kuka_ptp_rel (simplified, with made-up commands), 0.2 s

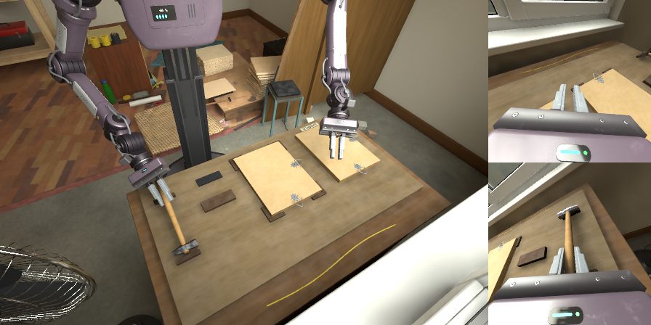R joints -16 33 -26 103 2 -14 49, 487 -145 61, 81 34 -47, 16 -91 -38, 18. L joints 50 83 -104 91 24 13 76, 516 409 127, 81 -38 -46, -42 -91 0, 14. Torso joints 810. Base. Camera 945 -49 716, -62 21 -76, 29 96 2

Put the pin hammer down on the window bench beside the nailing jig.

R: PTP_REL {A1 -0.95, A2 2.15, A3 0.80, A4 5.24, A5 -0.02, A6 -3.70, A7 1.17}
R: GRIP(11.9)
